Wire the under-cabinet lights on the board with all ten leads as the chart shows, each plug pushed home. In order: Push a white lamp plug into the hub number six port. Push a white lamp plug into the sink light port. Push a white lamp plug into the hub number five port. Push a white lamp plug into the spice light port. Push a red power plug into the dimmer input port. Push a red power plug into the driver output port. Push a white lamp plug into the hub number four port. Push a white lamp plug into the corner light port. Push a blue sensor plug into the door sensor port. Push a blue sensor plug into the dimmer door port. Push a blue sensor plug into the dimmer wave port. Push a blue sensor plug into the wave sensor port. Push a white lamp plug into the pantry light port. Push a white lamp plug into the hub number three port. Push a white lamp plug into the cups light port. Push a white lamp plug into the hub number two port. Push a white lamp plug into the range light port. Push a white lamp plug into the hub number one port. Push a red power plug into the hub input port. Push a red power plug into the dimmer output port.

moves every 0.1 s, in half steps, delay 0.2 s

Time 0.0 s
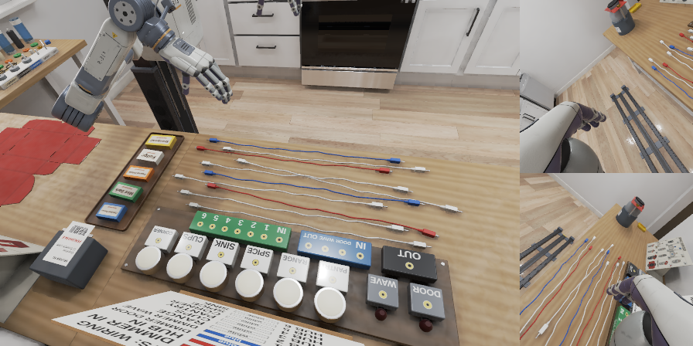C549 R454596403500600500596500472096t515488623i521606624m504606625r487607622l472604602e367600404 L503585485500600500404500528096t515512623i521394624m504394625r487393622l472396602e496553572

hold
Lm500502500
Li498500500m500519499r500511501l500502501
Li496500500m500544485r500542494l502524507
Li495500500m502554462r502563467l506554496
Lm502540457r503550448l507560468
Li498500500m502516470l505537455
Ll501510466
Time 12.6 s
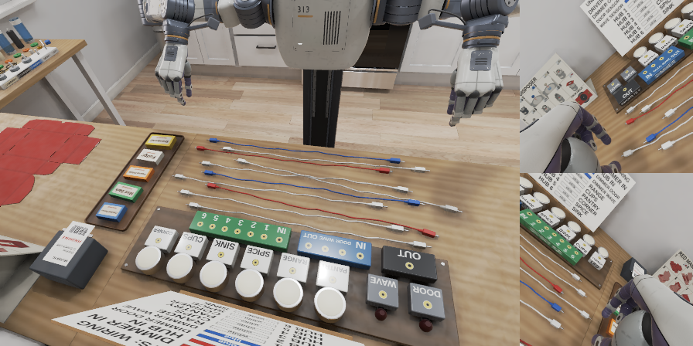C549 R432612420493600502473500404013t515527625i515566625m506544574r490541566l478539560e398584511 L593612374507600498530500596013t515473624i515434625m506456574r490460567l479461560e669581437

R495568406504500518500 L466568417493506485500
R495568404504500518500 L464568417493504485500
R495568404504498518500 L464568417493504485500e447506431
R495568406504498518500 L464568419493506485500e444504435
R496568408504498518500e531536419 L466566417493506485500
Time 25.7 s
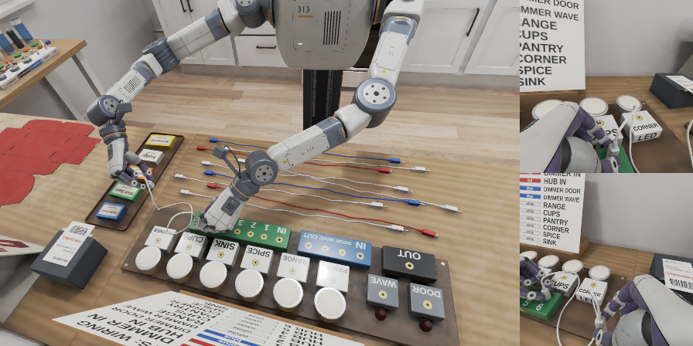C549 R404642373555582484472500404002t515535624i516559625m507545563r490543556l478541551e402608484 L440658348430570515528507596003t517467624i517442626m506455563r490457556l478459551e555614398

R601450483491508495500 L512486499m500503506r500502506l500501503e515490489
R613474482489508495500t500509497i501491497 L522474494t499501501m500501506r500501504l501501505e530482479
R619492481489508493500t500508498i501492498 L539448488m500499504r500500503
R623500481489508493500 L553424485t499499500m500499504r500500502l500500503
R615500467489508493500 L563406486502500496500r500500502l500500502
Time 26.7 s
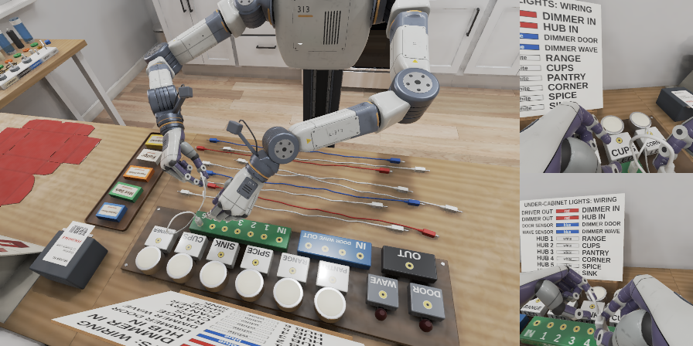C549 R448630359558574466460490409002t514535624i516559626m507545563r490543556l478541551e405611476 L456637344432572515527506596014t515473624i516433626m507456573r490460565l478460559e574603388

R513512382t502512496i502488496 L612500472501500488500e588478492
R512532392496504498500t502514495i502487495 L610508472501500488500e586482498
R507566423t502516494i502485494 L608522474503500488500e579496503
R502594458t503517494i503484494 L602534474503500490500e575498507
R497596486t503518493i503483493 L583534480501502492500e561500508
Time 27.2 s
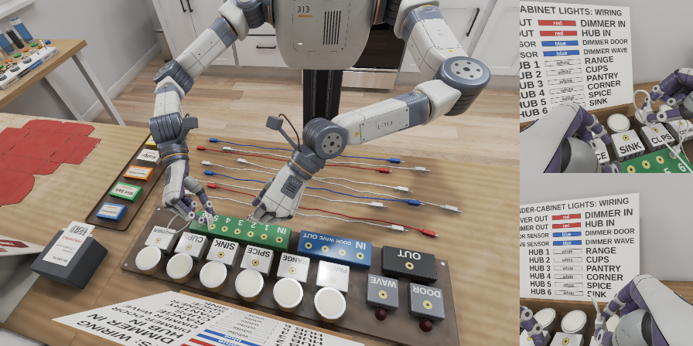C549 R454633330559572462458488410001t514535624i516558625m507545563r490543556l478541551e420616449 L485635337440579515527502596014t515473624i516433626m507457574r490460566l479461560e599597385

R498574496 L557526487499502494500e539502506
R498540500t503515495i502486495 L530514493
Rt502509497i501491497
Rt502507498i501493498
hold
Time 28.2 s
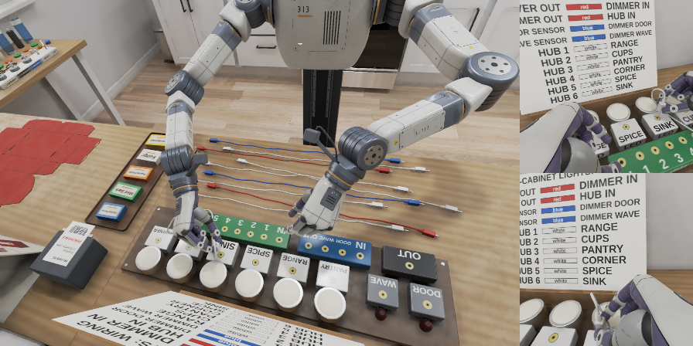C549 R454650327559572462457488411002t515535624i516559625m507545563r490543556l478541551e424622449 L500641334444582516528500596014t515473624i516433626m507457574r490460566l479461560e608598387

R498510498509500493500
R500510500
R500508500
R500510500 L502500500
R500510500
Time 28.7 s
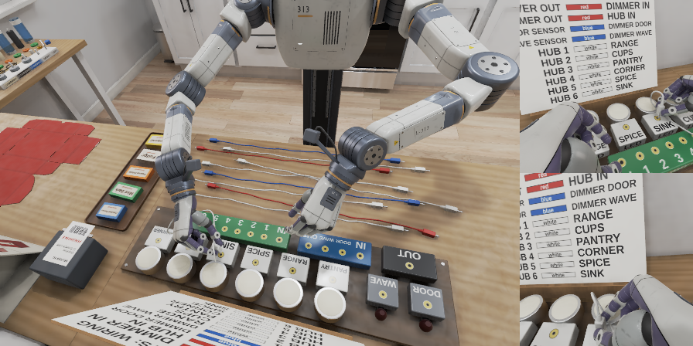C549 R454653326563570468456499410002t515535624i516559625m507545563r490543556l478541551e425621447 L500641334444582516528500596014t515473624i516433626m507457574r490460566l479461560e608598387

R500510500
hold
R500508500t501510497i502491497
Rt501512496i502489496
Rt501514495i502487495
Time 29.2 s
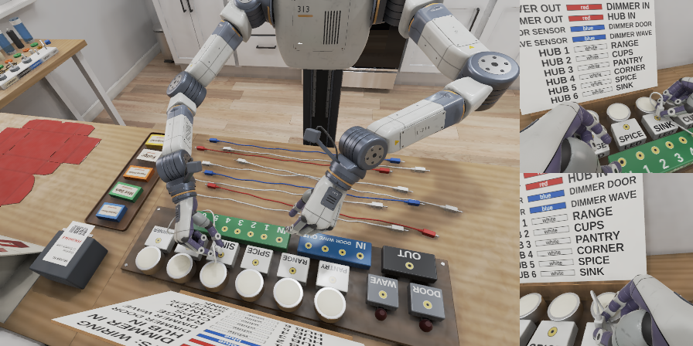C549 R454654326563570468456499410002t516535624i516559625m507545563r490543556l478541551e426622446 L500641334444582516528500596014t515473624i516433626m507457574r490460566l479461560e608598387

Rt500515495i502485495
R500502500t500517493i502483493
R500492500t500517494i503482493
R498490500496500500500
R496490500486500501500t501514495i503485494
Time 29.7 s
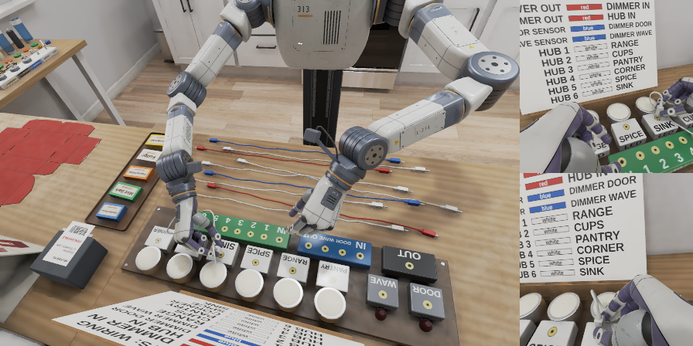C549 R454654326563570468456499410001t516536624i516559625m507545563r490543556l478541551e426622446 L500641334444582516528500596014t515473624i516433626m507457574r490460566l479461560e608598387

R496498502484500501500t501509497i501491497
R498504502t501507498i500493498
R500506500
R500508498i501493498
R500510500
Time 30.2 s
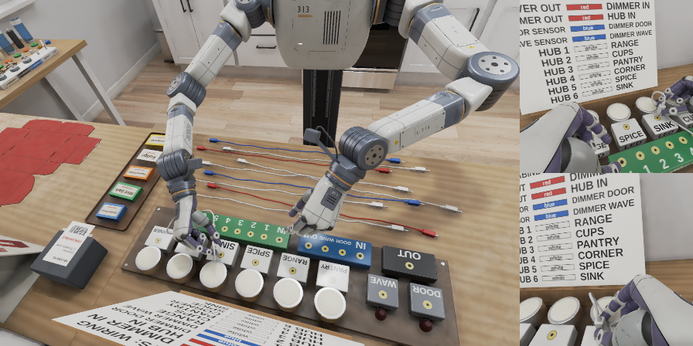C549 R453653327563568463456492411002t515535624i516559625m507545563r490543556l478541551e425623449 L500641334444582516528500596014t515473624i516433626m507457574r490460566l479461560e608598387

R500510500
R500510500
R500506500
hold
Rt501510497i502490497
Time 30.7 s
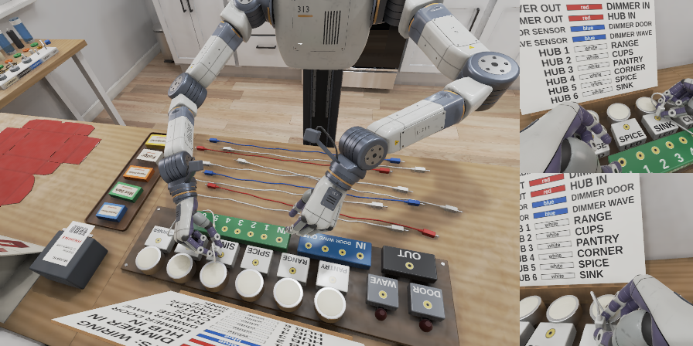C549 R453655326563568463456492411002t515535624i516559625m507545563r490543556l478541551e426624449 L500641334444582516528500596014t515473624i516433626m507457574r490460566l479461560e608598387

Rt501511496i502489496
R500504500t501515495i502485494
R502506500t502521492i503479491
R504510500t502524490i504477490
R504516500
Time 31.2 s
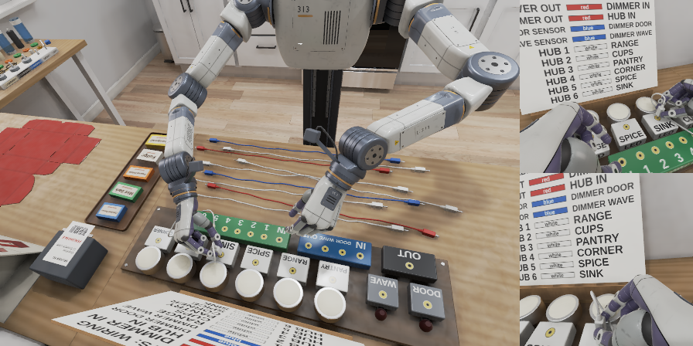C549 R453655327563568463456492411001t515535624i516558625m507545563r490543556l478541551e426624449 L500641334444582516528500596014t515473624i516433626m507457574r490460566l479461560e608598387

R502520500
R502522500
R502522498
R502524498t502523491i501476489
R500526498
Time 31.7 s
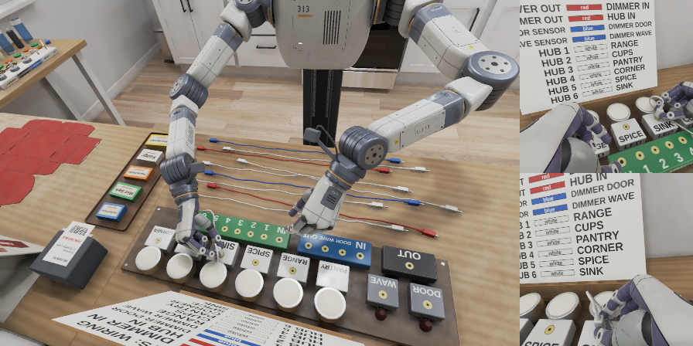C549 R453657327563568463456492411000t516537623i519558625m507545563r490543556l478541551e426625449 L500641334444582516528500596014t515473624i516433626m507457574r490460566l479461560e608598387

hold
hold
hold
R502510498t501512496i500487495 L510502497499500492500
R502502498t500499500i500499500 L524500500497500486500
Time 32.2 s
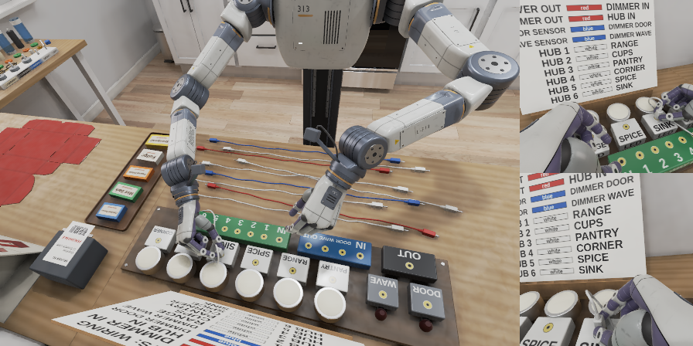C549 R453658327563568462456492411000t517537624i519558625m507545563r490543556l478541551e427626449 L500641334444582516528500596014t515473624i516433626m507457574r490460566l479461560e608598387

R502500498t500498500i500502500 L540498500494500480500
Rt500496500i500504500 L551500503494500476500
Rt500493500i500507500m500499503r500499502l500499501 L555498505492500475500
R500496500t499492500i498507500m500499507r500498505l501497503 L555496507491500473500
R490486505t499495501i498504500m500498507r500499504l500498505 L555498507491500473500
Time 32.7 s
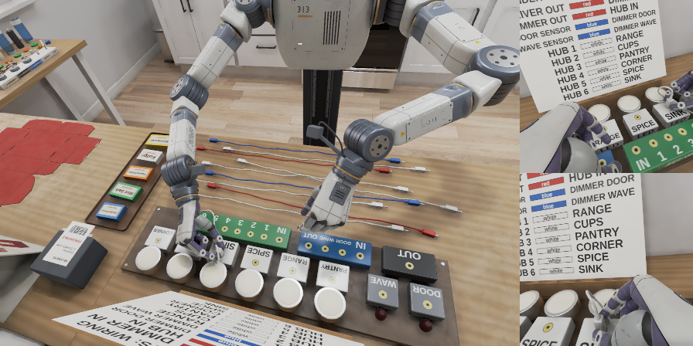C549 R454658327563568463456492411006t516533624i518562626m507545563r490543556l478541551e426625449 L508641334456589513528500596014t515473624i516433626m507457574r490460566l479461560e612595387

R479472512500500502500i498501500m500500506r500497504l500499503 L555498507493502472500
R462442522503500506500t499500500m500500505r500498504l500500502e462468520 L555500507493502472500e522470504
R453416530505498512500i499500500m500500502l501500502e450452525 L555498507491502473500
R449400537508498521500m500500502r500500502e448438523 L555498507491500473500
R456404540513496529500r500500502l500500502 L557498507491500473500
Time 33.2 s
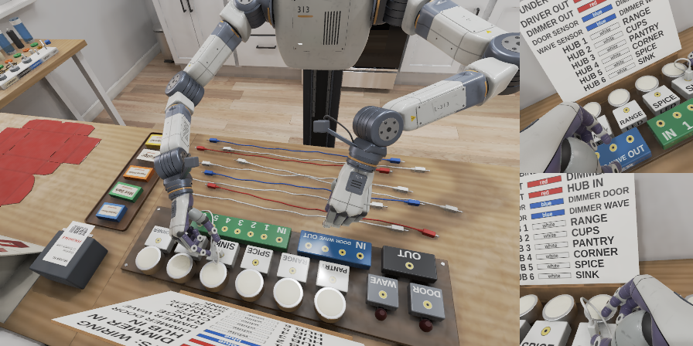C549 R449651329561570464456492410014t515527624i516567626m507543573r490540563l478539556e423623451 L522641336476597507528500596014t515473624i516433626m507457574r490460566l479461560e618589388

R464430547517496535500l500500502 L557500505491500473500
R471460555519496536500 L557502505491502473500
R474484563520496538500r500501501l500500501 L557506507493500472500
R476492564518496539500 L559508507493500472500
R476498564518496539500 L563514508493500472500
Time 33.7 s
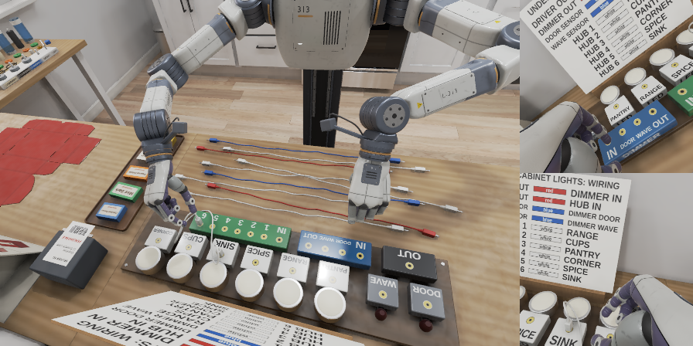C549 R439635340543587474460492409014t515527624i515567626m507543574r490540565l479539559e413610456 L536641337497600500529501596014t515473624i516433626m507457574r490460566l479461560e622584390

R478498564519496536500 L567516508491502473500
R478498564520496538500 L569520508491502473500e525492512
R478500564520494538500 L569522508491500473500e527492514
R478504564520494538500 L569522508492500475500e523494512
R476516566520496538500 L567524508494500474500
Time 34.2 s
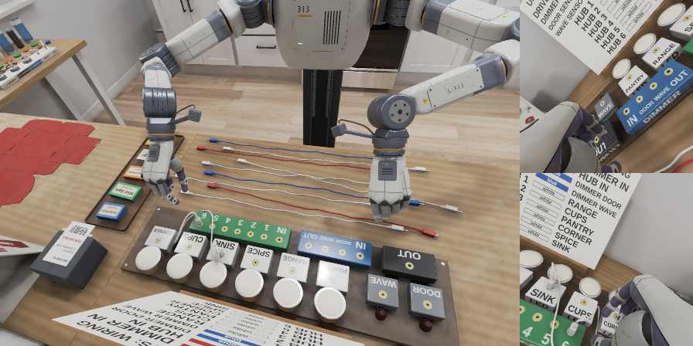C549 R431635358511599489466493406014t515527624i515567626m507543574r490540566l478539559e406602464 L554645339521597493529500596014t515473624i516433626m507457574r490460566l479461560e629582393

R476526564518496539500 L555518505494500478500
R478542566520496538500 L541514504497500484500
R476552566520496538500 L522508502497500490500
R476554564519496536500
R479548554515496531500e492498523
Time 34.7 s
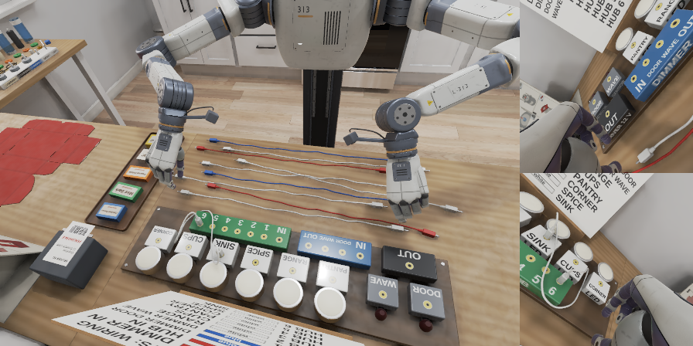C549 R425641372483598502470497405014t515527624i515567626m507543574r490540566l478539559e404601469 L566648341535593490529500596014t515473624i516433626m507457574r490460566l479461560e633582395

R486536539512498523500
R492518523
hold
hold
hold
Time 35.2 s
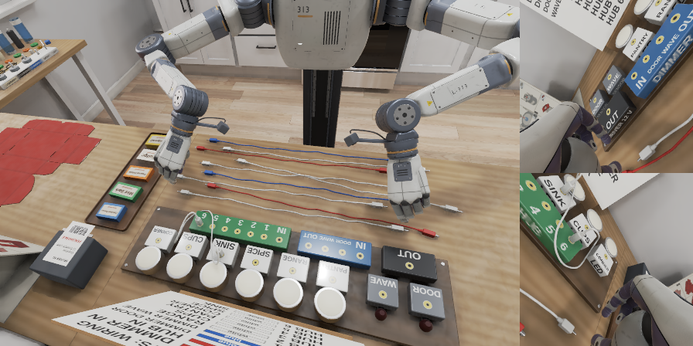C549 R420649382464593510472500404014t515527624i515567626m507543574r490540566l478539559e402601473 L566648341537592489529500596014t515473624i516433626m507457574r490460566l479461560e633582395

L492506503492500503500
L484514505482500504500
L478522506474500504500
L474526506468500505500
L472532507466500505500
L470540507468500505500e473536488
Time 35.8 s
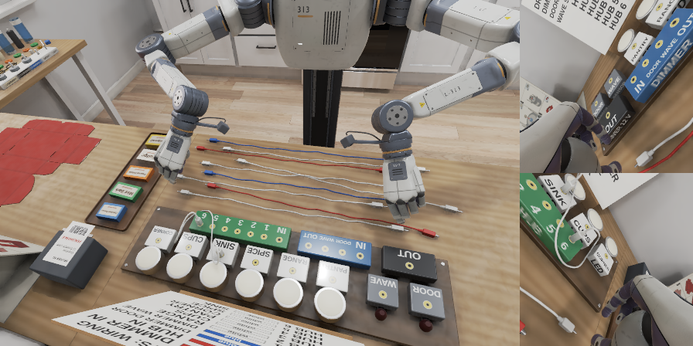C549 R421649382464593511472500404014t515527624i515567626m507543574r490540566l478539559e402601473 L564650341535592481529509595014t515473624i516433626m507457574r490460566l479461560e632585395

L476552506474500504500e469538489
L484560503482500504500e473540492
L492554503e486534497
L498540500e490524499
L500524500e492512499
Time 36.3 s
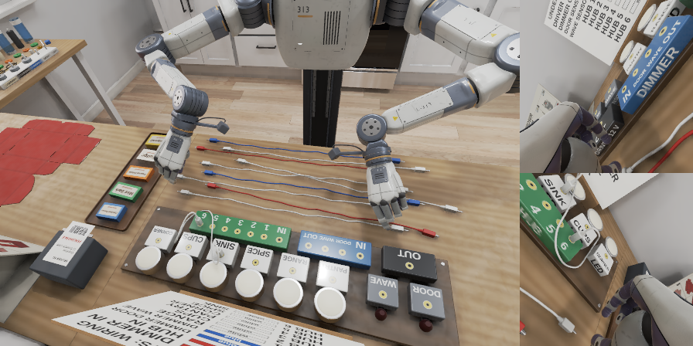C549 R420649382464593511472500404014t515527624i515567626m507543574r490540566l478539559e402601473 L558662341532586460528532591014t515473624i516433626m507457574r490460566l479461560e626595392

L500516500
L500508504
L503504508
L505502516
L508502521
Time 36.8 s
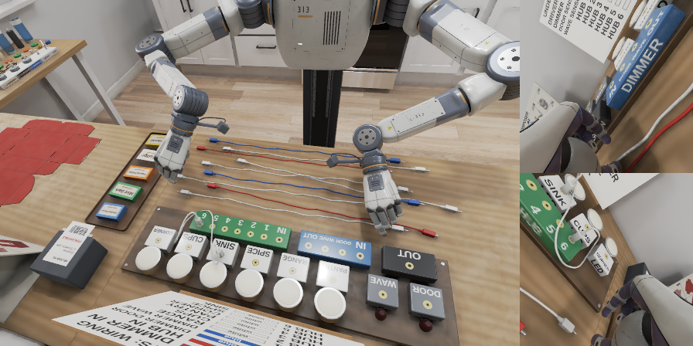C549 R420649382464593511472500404014t515527624i515567626m507543574r490540566l478539559e402601473 L558667342532586460528532590013t514473624i516433626m507457574r490460566l479461560e625597392

L508502525t501501501
L508500523t501502501
L505496512
L502490502
L501472494502500500500t501503501
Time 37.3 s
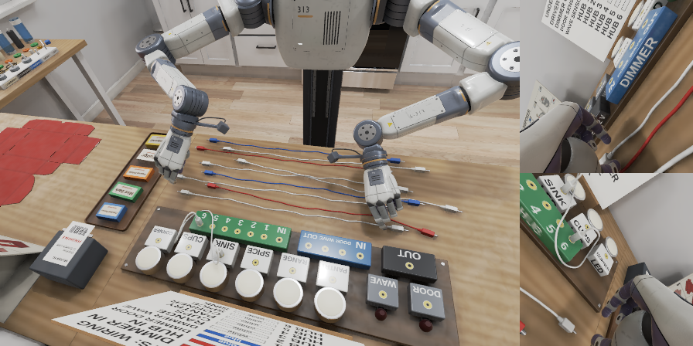C549 R421649382464593511472500404014t515527624i515567626m507543574r490540566l478539559e402601473 L559667346532586460528532590012t515471624i516433626m507457574r490460566l479461560e627598393

L503454492506500499500t500501500e508466499
L511440485518500496500t500499500
L520438478530500495500
L526444474536500495500
L526454476538502495500
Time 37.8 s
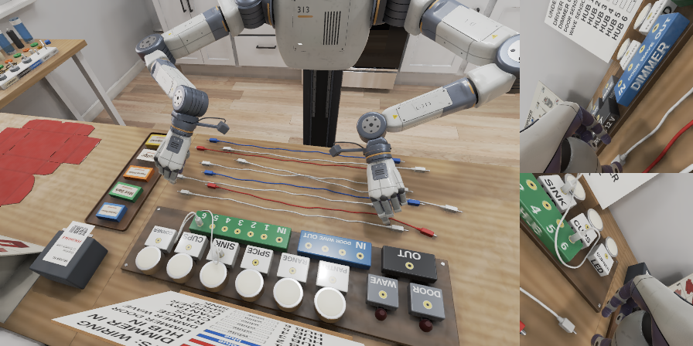C549 R420649382464593511472500404014t515527624i515567626m507543574r490540566l478539559e402601473 L560659345532587463528528592014t515474625i516433626m507457574r490460566l479461560e629592393

L520468480532502495500
L515478487524502496500
L507488491
L504494496504500500500
hold
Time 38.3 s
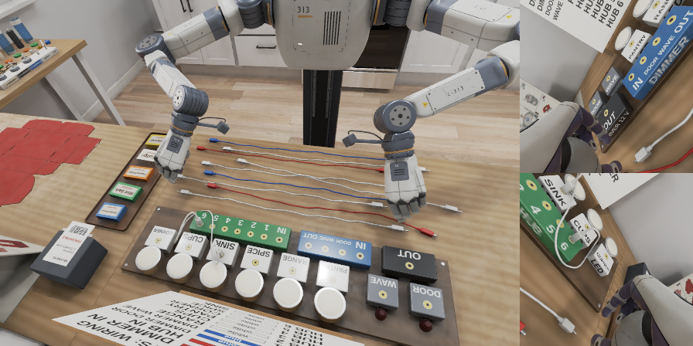C549 R421649382464593511472500404014t515527624i515567626m507543574r490540566l478539559e402601473 L566650341536593487530502595013t516473625i516433626m507457574r490460566l479461560e633583395

hold
R502512500503500510500 L498512502497500492500t499499500i499502500
R504524498506500520500 L496524502494500482500
R508540497509498527500 L494538503491500471500i500502500e449506473
R508544495509498531500 L492544501489500467500
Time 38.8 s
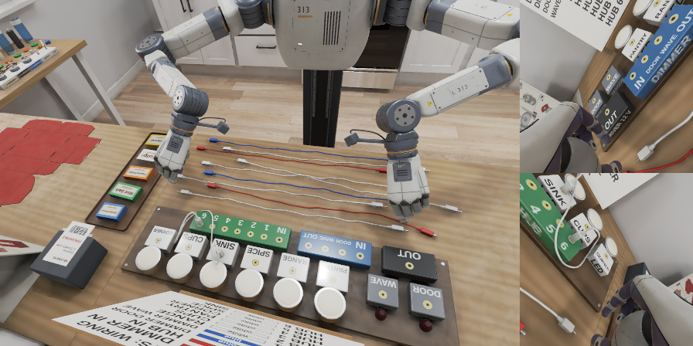C549 R420649382463592511472500404014t515527624i515567626m507543574r490540566l478539559e403601473 L566649341537592488530500595013t515473625i515433626m507457574r490460566l479461560e633583395

R508548497509500535500 L492546501489500465500
R508546497509500535500 L492544503489500465500
R508542499509500533500 L494542503489500467500
R508538497509498529500 L494538503489500473500
R504538498506500520500 L496538502494500482500
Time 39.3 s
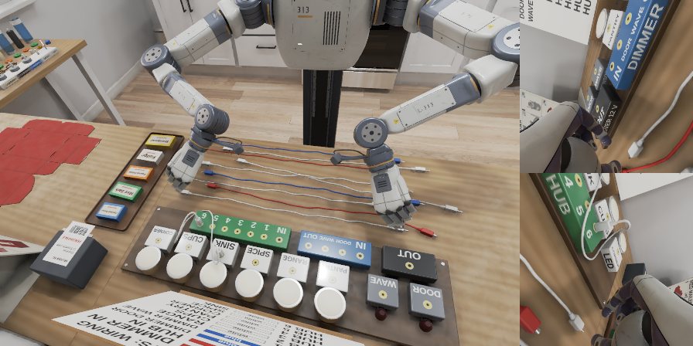C549 R421659382441579517473500404014t515527624i515567626m507543574r490540566l478539559e407607464 L566659341559579482530500595011t515472625i515435626m507457574r490460566l479461560e620586389

R502538500 L498536500
R500530502 L500530500
R500520500 L498522500
R500512500 L500514500
R500510500
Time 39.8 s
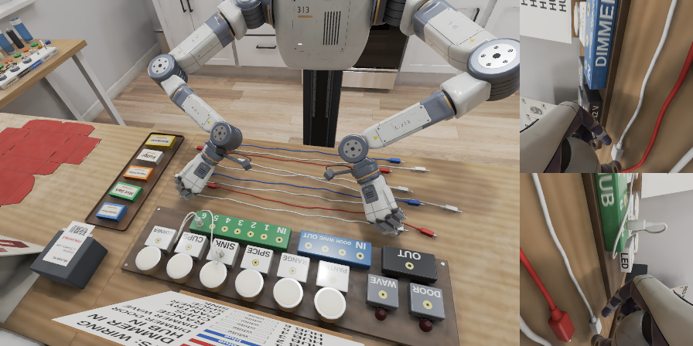C549 R422667382431569520473500404014t515527624i515567626m507543574r490540566l478539559e412612460 L565667341569570479530500595011t515472625i515435626m507457574r490460566l479461560e612592387

hold
L500502500
Rt500504500i500495500 L500502500t500494500i500506500
hold
Rt500504500i500494500 Lt501493500i501507500
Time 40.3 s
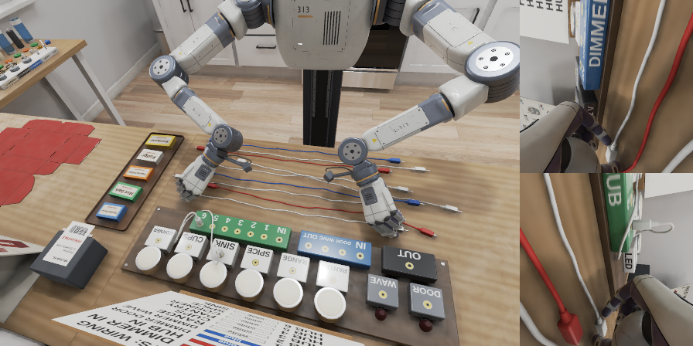C549 R422669382431569519473500404013t515527624i515567626m507543574r490540566l478539559e412613459 L565669341568570479530500595010t514471625i515436626m507457574r490460566l479461560e611593387

Rt500504500i501493500 Lt501494499i501508499
Ri501493499 Lt500494499i501508499
Rt500504500i501492499 Li501506498
Rt500504500i501493499 Lt501489496i502513495m500500498r500500498l500499498
Rt501502500i501496499 Lt502482493i503519492m500500497r500500497l500500497
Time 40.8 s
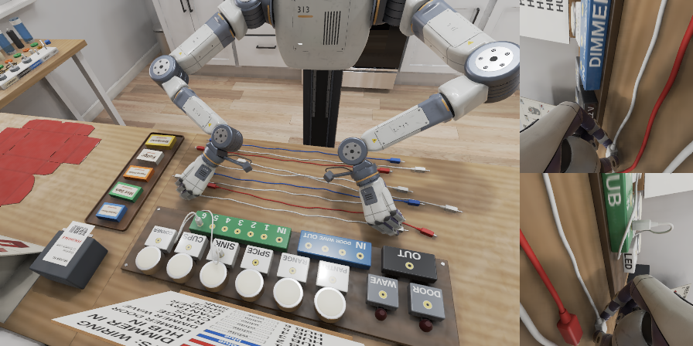C549 R422668382431569519473500404004t515533624i516559626m507543574r490540566l478539559e412613459 L565668341568570479530500595001t515465625i515440627m507456574r490460566l479461560e611593387

Rt501509497i502489496m500500498r500500498l501501499 Lt503481493i504520492m500500497
Rt502516494i503483493m500500497r500500497l501501497 Lt502481493m500500497r500500497l501500497
Rt502518493i504481492m500500497 Lt502482493m500500497r500500497
Rt501514495i503485494m500500497r500500497l500500498 Li502520492m500500497r500500497l501499498
Rt501512496i501486495m500500497r500500497l500500498 Lm500500497r500500497l500500498
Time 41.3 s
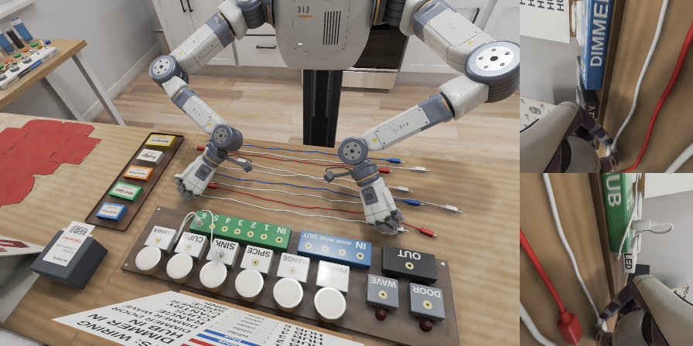C549 R422668382431569519473500404001t515535624i516557626m507544572r490540564l479540557e412613459 L565668341569570478530500596000t515463624i518441626m507456570r490460562l479461556e611593387

Rt502513496i500484494m500500497l500500498
Rt503516495i502483493m500500497r500500497l501501498 Lt504482494m500500497r500499497l500500498
Rt503517494m500500497l500501498
Rm500500497r500501497l500501498 Lm500500497l500499498
Rm500500497l500500498
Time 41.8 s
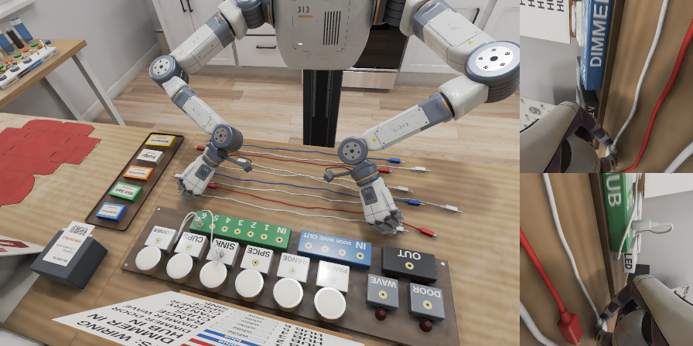C549 R422668382431569519473500404001t515534624i516557626m507544567r490540560l479540554e412613459 L565668341568570478530500595000t514463624i517442626m507456566r491459558l479461553e611593387

Lt504482493m500499498r499499499l500499499
Rm500501498r499501498l500501499
hold
Lt504482493r500498499l500499500
R502492500 L498490502e498486498
R504474498500500498500 L492466503502502504500
